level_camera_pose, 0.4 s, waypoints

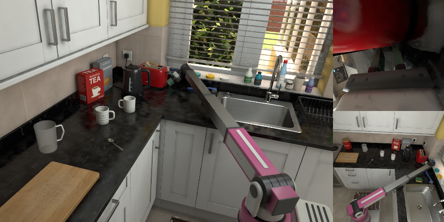R 72 791 2118, -71 65 -27, 30 63 72, 24. Camera 822, 3 45 90, 100 -6 0
R518698779429565473530563572024

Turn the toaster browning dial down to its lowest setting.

R518698780429565473530562572019
